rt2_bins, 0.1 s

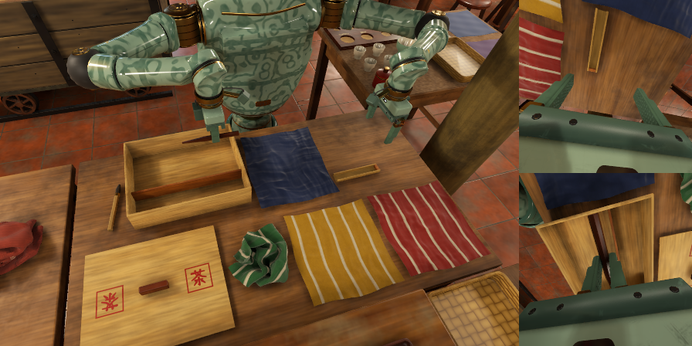R 402 -221 195, 1 0 -100, 100 -1 1, 14. L 476 262 176, 0 0 -100, -100 0 0, 100. Base. Camera 1003 -285 813, -57 19 -80, 28 96 3

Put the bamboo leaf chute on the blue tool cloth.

0 128 128 128 128 128 128 233 131 124 118 128 128 128 47 128 128 128
